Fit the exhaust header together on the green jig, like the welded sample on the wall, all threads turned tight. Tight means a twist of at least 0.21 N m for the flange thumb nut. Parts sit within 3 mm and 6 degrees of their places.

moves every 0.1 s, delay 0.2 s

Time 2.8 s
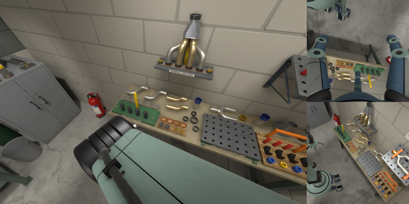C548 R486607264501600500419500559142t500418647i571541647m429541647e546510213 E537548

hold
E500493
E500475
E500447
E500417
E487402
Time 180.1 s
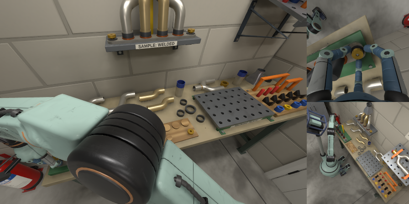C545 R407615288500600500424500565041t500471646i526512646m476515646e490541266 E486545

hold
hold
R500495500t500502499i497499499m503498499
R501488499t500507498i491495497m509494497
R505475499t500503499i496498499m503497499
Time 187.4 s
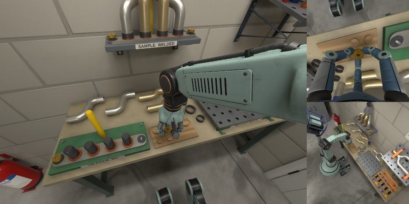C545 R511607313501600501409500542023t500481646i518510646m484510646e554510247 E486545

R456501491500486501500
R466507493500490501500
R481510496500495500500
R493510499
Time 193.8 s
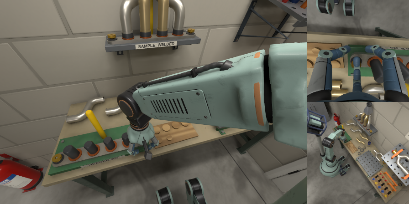C545 R488614299499600498402499518032t500471647i525515647m489506641e550511254 E486545

R496502509m486512507
R499502509m483511507
R502502509m480507506
R505502508m482503504
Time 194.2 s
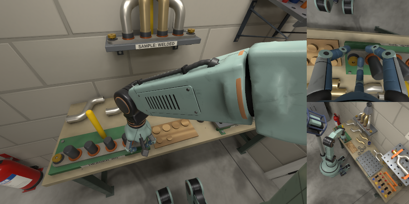C545 R487614302499600498402499518039t500471647i525515647m485519645e548512255 E486545

R507501506m486498502
R507500503m493496500
R507500501m501495499
R505500501m507494498
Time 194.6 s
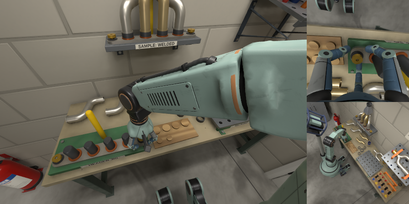C545 R489615305499600498402499518049t500471647i525515647m467521649e548512255 E486545

Rm509494498
Rm509494498
Rm509494498
R501500498m510494497
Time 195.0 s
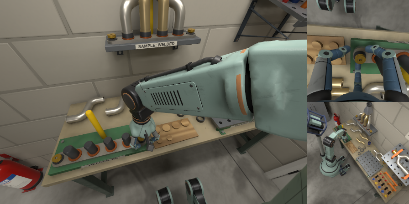C545 R490615305499600498402499518047t500471647i525515647m469518648e548512255 E486545

R503500496m511493497
R506500494m512493497
R506500492m514492496
R504500490m516493495
R500500489m517495495
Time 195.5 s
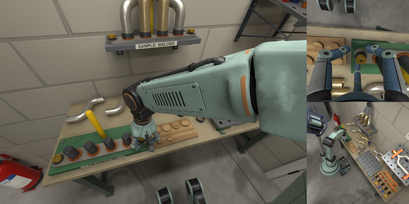C545 R492615304499600498402499518047t500471647i525515647m467515648e550511253 E486545

R497500490m515497496
R494500492m514501497
R491500493m511505498
R490500496m506509500
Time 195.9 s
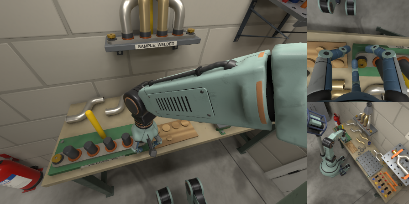C545 R492615301499600498402500519039t500471647i525515647m476503644e551511252 E486545

R490501499m500512503
R490501502m496514504
R491502504m493515505
R494502507m489514506
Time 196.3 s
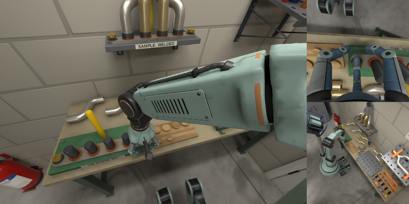C545 R489614299499600498402499518032t500471647i525515647m488506641e550511254 E486545

R496502509m486513506
R499502509m483508505
R501501509m485504504
R504500507m490500502
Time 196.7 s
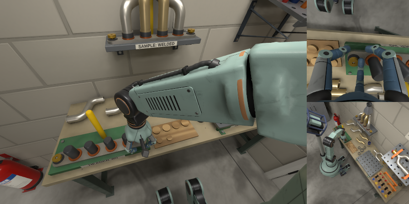C545 R487615302499600498402499518042t500471647i525515647m482522646e548512256 E486545

R506500505m495497501
R507500503m502493499
R508500501m505493498
R508500498m506492498
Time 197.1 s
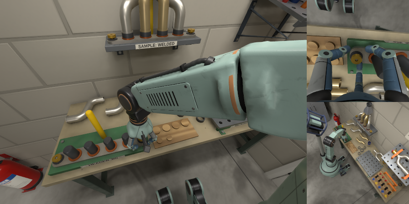C545 R489615305499600498402499518048t500471647i525515647m469522649e548512256 E486545

R508500495m507491497
R506500493m509489497
R504500491m512489496
R501500489m516491496
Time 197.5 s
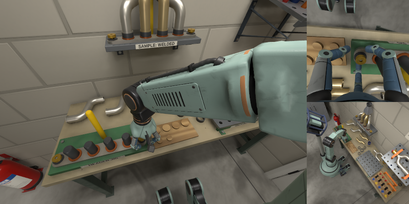C545 R492615304499600498402499518049t500471647i525515647m466519648e550511253 E486545

R498500489m518492495
R495500491m520498495
R492500493m517503496
R491501496m510507499
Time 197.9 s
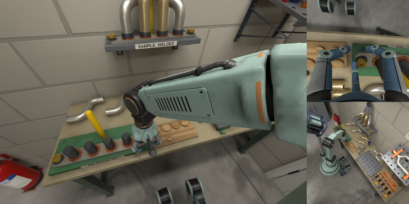C545 R492615301499600498402499518042t500471647i525515647m473504645e551511252 E486545

R490501499m504509502
R490501502m498509503
R491502504m494511505
R494502506m490511505
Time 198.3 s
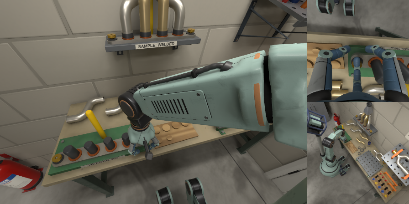C545 R489615299499600498402499518032t500471647i525515647m488506641e550511254 E486545

R496502508m486511506
R499502509m483511506
R501502510m479507507
R504502508m480504505
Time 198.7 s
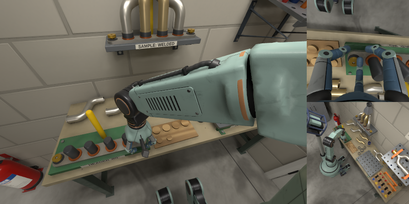C545 R487614302499600498402499518036t500471647i525515647m488516643e548512256 E486545

R506501508m485498503
R502500511m493497501
R496500514m504494499
R496501511m507494498
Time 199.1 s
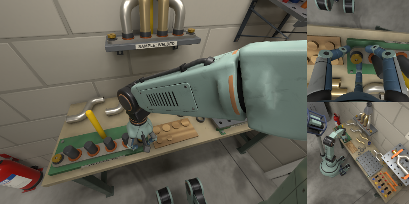C545 R488615305499600498402499518049t500471647i525515647m467521649e547512257 E486545

Rm508495498
hold
hold
hold
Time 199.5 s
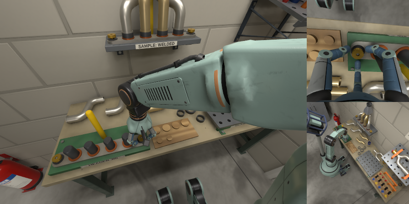C545 R487615309499600498402499518044t500471647i525515647m473515647e545513258 E486545

R502499494
R504499488
R507500490
R509501494
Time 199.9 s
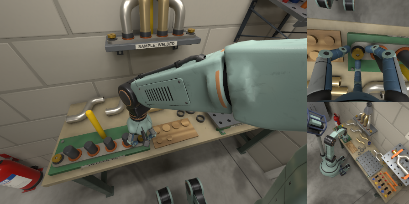C545 R488615307499600498402499518043t500471647i525515647m475514647e547512257 E486545

R509500495
R509500494m505495498
R507501492m508491497
R505501491m511489497
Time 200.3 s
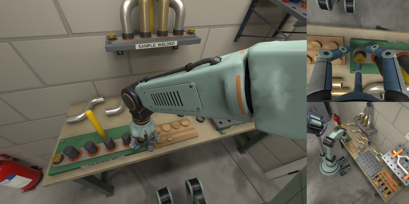C545 R491615305499600498402499518049t500471647i525515647m468522648e549511254 E486545

R502501490m515487496
R500501489m519486495
R497501489m524486494
R495501489m529486493
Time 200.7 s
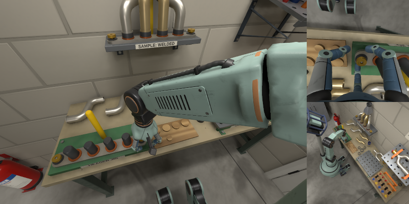C545 R492615302498600499402499518054t500471647i525515647m459521649e551511252 E486545

R493501491m533484491
R493502493m539488490
R492502495m544490488
R492501498m547492486
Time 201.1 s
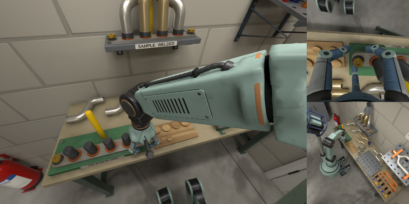C545 R489615300499600499402499518056t500471647i525515647m452512648e550511253 E486545

R493501500m550494485
R495501500m550497483
R497501501m549499482
R499500501m548500481
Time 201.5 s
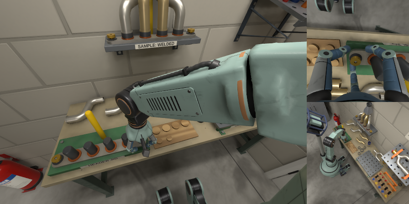C545 R487615302499600499402499519050t500471647i525515647m459505647e548512255 E486545

R502500500m547502481
R503500499m544502481
R505500497m542502481
R506500495m540501480
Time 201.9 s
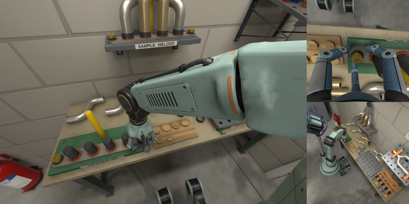C545 R488615305499600499402499519043t500471647i525515647m471507646e547512256 E486545

R506499492
R506499490m538497480
R506500496
R504500503
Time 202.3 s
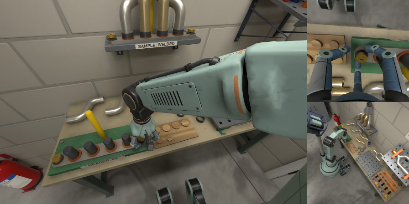C545 R491615306499600499402499519043t500471647i525515647m475516647e549512254 E486545

R492499505m536491480
R481499503m531489481
R483499500m526492484
Rm522494487
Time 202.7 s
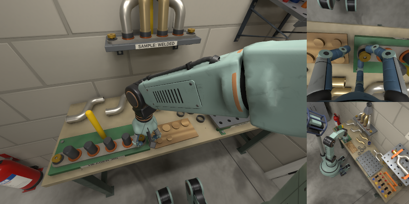C545 R490615309499600498402500519037t500471647i526514647m486515643e546513257 E486545

Rm510491493
Rm498494500
Rm492496504
Rm486497507
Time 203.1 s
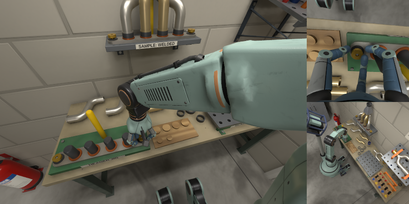C545 R487615309499600498402499518034t500471647i525515647m506515633e545513258 E486545

R501500501m481498510
Rm476499511
Rm473499511
Rm473499510
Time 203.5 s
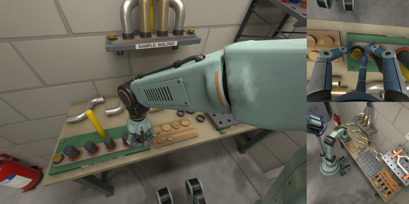C545 R487615309499600498402499518034t500471647i525515647m501516637e545513258 E486545

Rm482500505
Rt500502499i498499499m498498500
Rt500505498i493496498m509495497
R500500500501495500500t500501500i498499500m505499499
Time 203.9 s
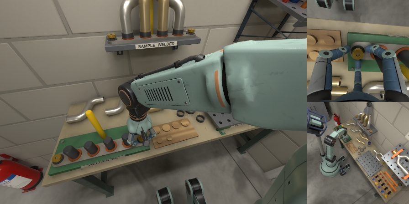C545 R487615309499600498402499518044t500471647i525515647m472515648e545513258 E486545

R500500500502479500500t500505499i493496498m508497498
R500500500502464499500t500499501i502501501m498502501
R499500500501459499500
R500500500501459500500
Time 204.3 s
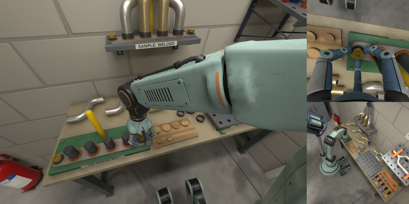C545 R487615309499600499400499496032t500475646i520512645m480512646e545513258 E486545

R500500500500458500500
R500500500500463500500
R500500500500479500500
R500500500500493500500
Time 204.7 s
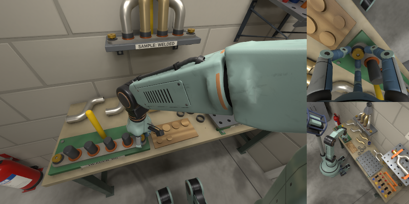C545 R487615309500600500421500438038t500473646i523513647m477514647e545513258 E486545

R500500500
hold
Rt500505500i496497500m504497500
R500500500500501500500
